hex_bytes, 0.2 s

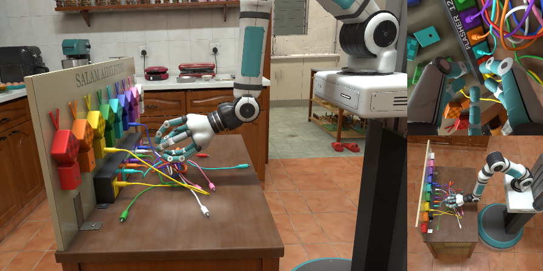R -121 277 828, -91 42 1, 11 25 -96, 33, tips 0 -25 147, 23 -7 147, 14 20 147, -15 20 146, -24 -8 146. Base. Camera 1184, -1 28 96, 100 4 0

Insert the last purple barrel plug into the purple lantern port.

7BC78B7087C28CC942CA2800800800800800800800800800800800800800800800800800800
